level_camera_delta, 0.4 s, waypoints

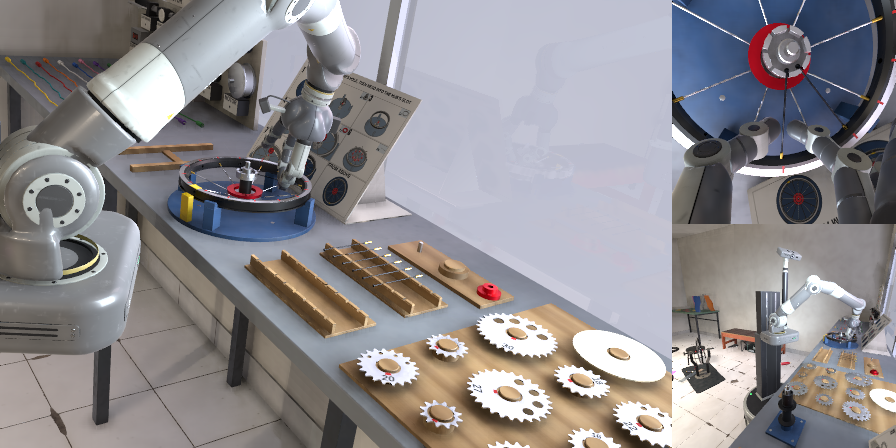R -34 468 1373, -22 97 12, -20 -17 97, 6, tips 0 -16 176, 30 117 164, 0 13 178, -30 115 165. Base. Camera 552, 6 38 92, 99 -15 0

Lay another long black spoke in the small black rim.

R519453476500493496501t500499500i500505495m500500500r500507494 B500500500
